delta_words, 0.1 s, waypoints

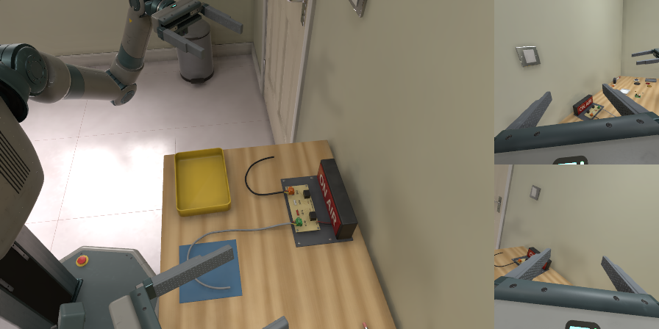R 0 469 175, 86 7 50, 50 -29 -82, 128. L -68 470 776, 78 7 -62, -62 -1 -78, 128. Camera 803, 0 77 64, 100 0 0

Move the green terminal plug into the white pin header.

L close 40
